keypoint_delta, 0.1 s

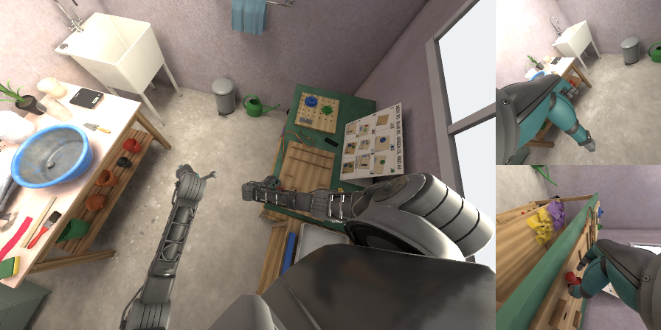R 172 928 221, 73 64 -25, 33 0 95, 22, tips 15 21 124, 15 73 126, 6 43 74, -10 40 66. L -230 690 205, 0 100 0, 67 0 -74, 96, tips 15 12 123, 21 -106 124, 4 -106 125, -13 -107 122. Base. Camera 971, 0 93 36, 100 0 0

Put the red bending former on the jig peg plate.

R502505499498500496501500504t500499500i500500500m500500500r500500500 L500500500 B500500500
